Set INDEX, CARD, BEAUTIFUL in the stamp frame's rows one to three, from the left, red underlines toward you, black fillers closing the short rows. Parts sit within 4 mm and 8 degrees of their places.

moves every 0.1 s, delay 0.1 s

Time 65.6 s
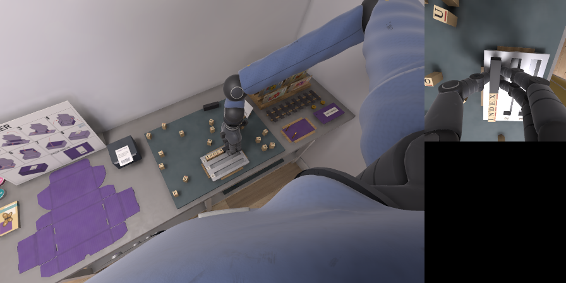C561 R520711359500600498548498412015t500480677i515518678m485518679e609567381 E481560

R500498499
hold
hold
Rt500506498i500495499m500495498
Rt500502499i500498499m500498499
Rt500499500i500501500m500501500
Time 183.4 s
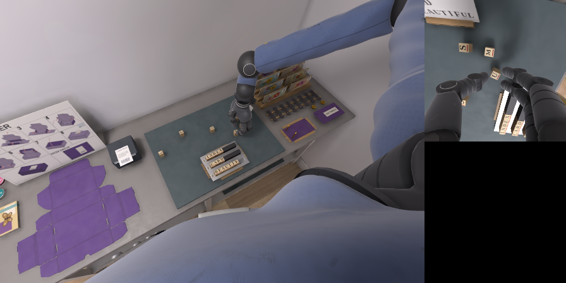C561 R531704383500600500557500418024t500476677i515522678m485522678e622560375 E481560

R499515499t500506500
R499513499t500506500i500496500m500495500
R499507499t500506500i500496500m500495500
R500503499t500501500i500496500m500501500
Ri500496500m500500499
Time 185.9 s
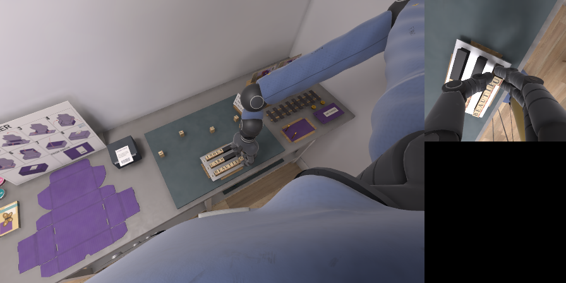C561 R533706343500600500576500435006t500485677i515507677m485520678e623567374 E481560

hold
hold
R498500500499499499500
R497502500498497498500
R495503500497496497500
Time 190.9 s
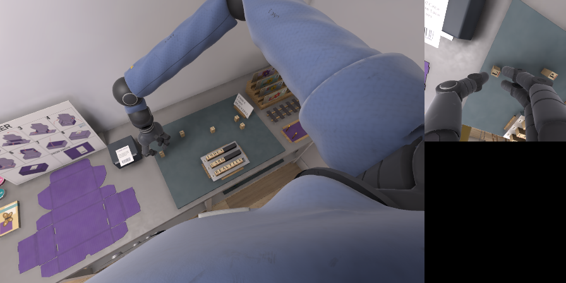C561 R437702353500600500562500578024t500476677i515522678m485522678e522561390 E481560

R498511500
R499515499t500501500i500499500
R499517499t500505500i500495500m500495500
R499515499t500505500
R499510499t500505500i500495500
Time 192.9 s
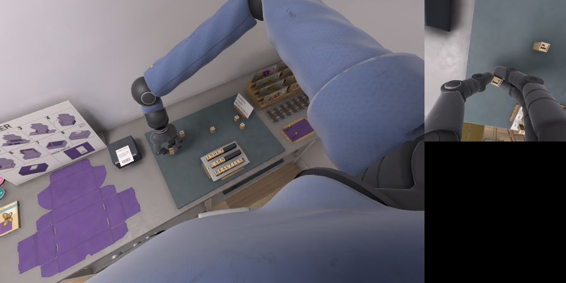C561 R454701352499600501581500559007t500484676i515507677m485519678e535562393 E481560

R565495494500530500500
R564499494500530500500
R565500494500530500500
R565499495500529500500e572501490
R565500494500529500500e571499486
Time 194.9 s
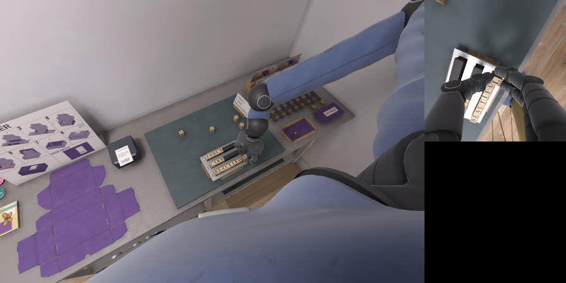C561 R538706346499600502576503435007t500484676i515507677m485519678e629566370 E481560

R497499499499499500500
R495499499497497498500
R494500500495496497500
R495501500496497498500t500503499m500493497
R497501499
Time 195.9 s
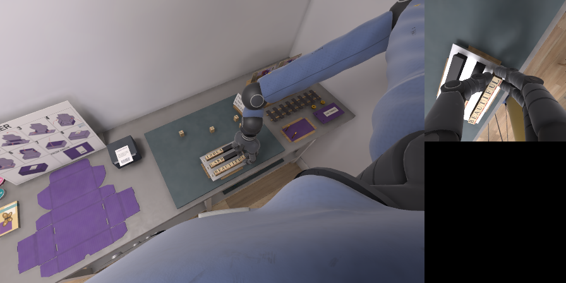C561 R536709346501600497579497438007t500483676i515507677m485519678e624567373 E481560

hold
hold
Rm500494499
Rt500501500m500497500
Rt500499500m500501500
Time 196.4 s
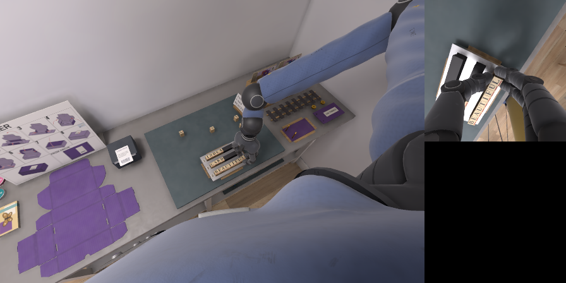C561 R536709346501600497579497438007t500484676i515507677m485519678e624567373 E481560

Rt500498500i500502500m500501499
Rt500496500i500504500m500502499
Rt500495500i500505500m500503499
Rt500495500i500504500m500503500
Rt500494501
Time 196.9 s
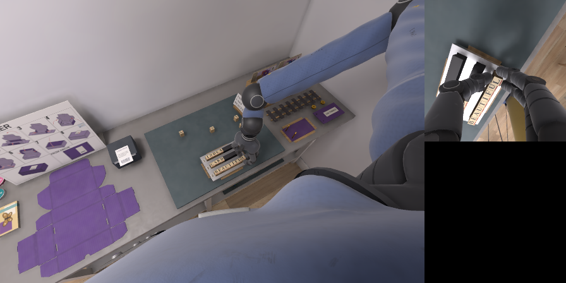C561 R536709346501600497579497438012t500482675i515511677m485523677e624567373 E481560

Rt500494501m500499500
R499499499t500494502m500496500
R499498499t500494502
R499496499t500494502
R498494499t500493502i500502500m500499500
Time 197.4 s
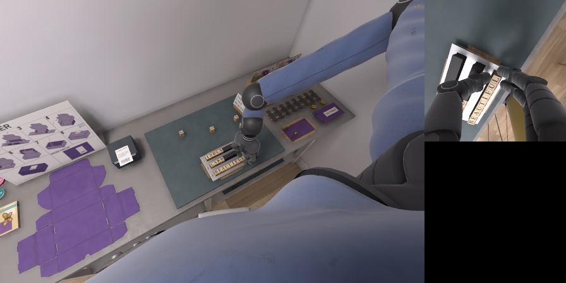C561 R536709346501600497579497438015t500479676i515513677m485521678e624567373 E481560

R498487500t500484501i500516500m500509500
R499477500501500500500t500473501i500525501m500518501e506485498
R500467499t500470500i500524501m500519501e508479497
R500461498501500500500t500486499m500513500e512476496
R499459499501500500500t500502500e512478495
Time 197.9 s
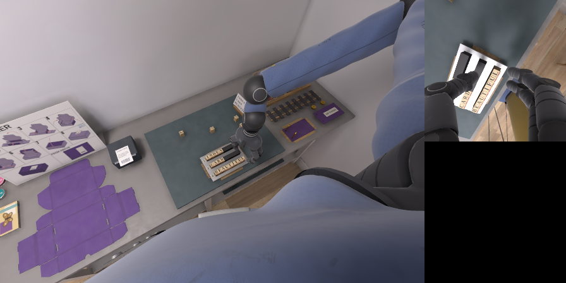C561 R536698346501600498579498438063t500451677i515536678m485537678e626562373 E481560

R499459499501500500500t500508500e512477495
R500462499501500500500e511478494
R500467499501500500500t500503500e510480494
R499477498
R499487498
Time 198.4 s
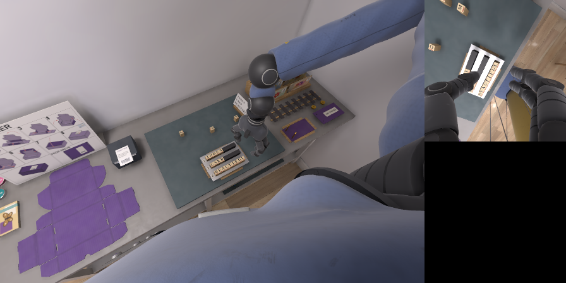C561 R536679346499600500579501438060t500457677i515540678m485541678e630550371 E481560

R499495498
hold
hold
hold
hold
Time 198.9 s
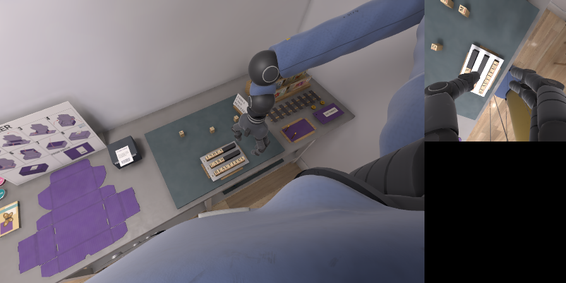C561 R536677346500600500579500438060t500458677i515540678m485541678e630548371 E481560

hold
hold
hold
hold
hold
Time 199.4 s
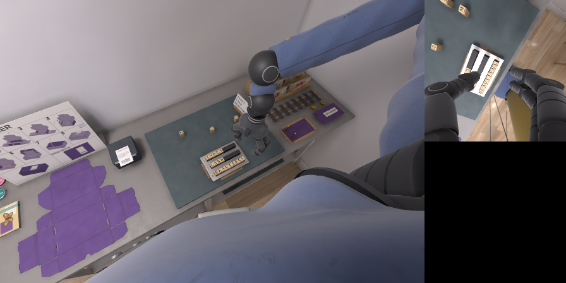C561 R536677346500600500579500438060t500458677i515540678m485541678e630548371 E481560

done
